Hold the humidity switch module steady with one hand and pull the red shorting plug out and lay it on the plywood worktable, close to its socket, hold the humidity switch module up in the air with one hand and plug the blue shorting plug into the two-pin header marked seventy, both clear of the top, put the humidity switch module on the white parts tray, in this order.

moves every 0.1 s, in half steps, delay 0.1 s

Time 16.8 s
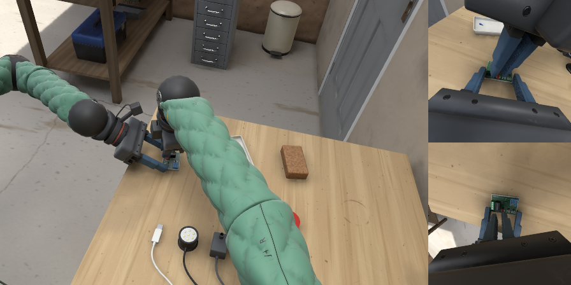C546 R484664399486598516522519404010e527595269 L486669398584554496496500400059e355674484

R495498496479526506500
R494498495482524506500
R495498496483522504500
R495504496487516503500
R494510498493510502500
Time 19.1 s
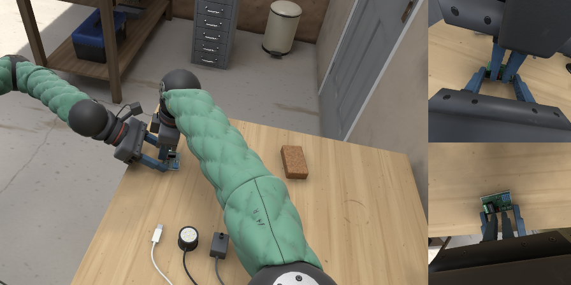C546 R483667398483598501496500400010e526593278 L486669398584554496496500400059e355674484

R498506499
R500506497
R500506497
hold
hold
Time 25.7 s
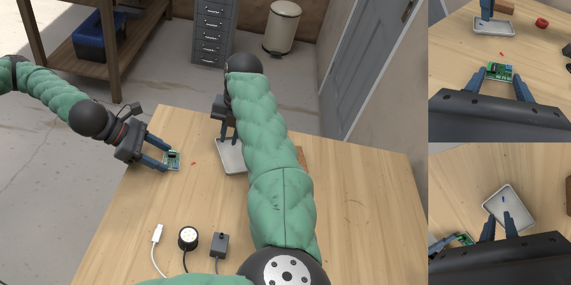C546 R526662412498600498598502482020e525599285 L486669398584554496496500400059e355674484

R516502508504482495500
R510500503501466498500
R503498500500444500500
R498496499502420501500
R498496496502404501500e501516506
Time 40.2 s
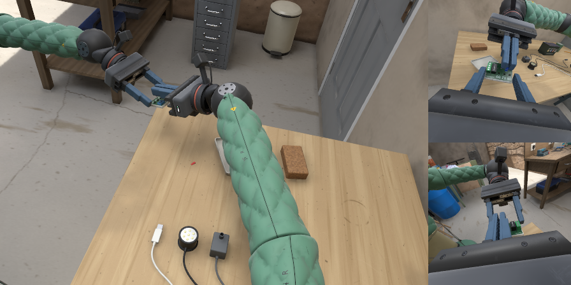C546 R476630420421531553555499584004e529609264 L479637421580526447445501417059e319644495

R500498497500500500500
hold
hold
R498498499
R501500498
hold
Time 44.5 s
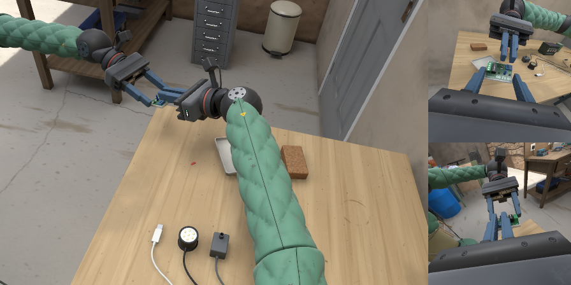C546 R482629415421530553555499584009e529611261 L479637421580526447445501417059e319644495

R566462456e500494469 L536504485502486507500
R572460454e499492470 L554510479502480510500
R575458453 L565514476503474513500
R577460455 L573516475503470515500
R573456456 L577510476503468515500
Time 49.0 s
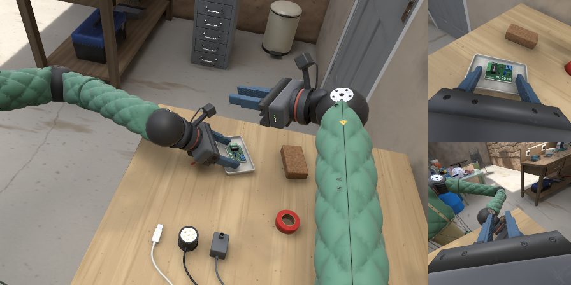C546 R521609393420530552555499584025e528603243 L529668405581555520523501403074e392672473

L494456498
L485442496e512470507
L472436493e507468511
L460428492
L451426490
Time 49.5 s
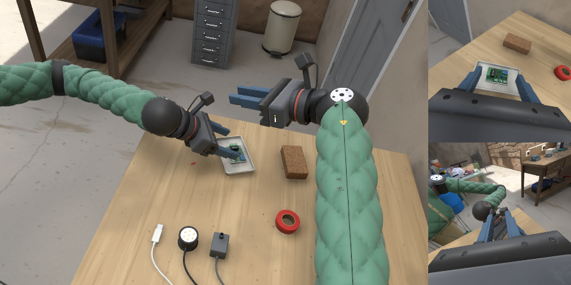C546 R521609393420530552555499584025e528603243 L526657405582554520523501403074e394666475

L452432489
L458438488
L465448492
L472458493
L485478496
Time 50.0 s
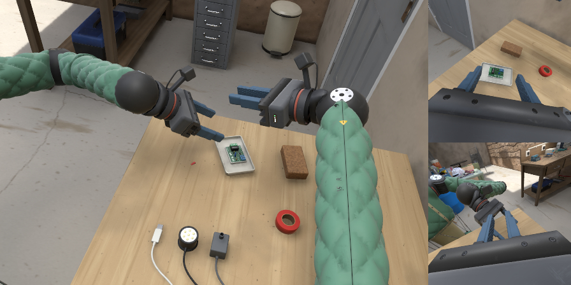C546 R521609393420530552555499584025e528603243 L515640402582554520523501403074e394659477

hold
L497496500
hold
hold
hold
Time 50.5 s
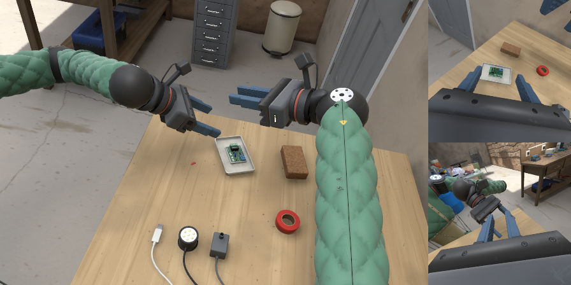C546 R521609393420530552555499584025e528603243 L513637401581555520523501403074e394658478

hold
hold
hold
hold
hold
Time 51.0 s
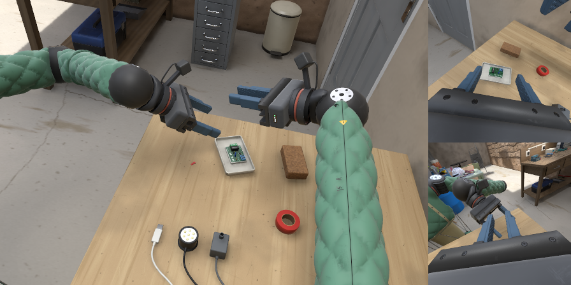C546 R521609393420530552555499584025e528603243 L513637401581554520523501403074e394658478

done
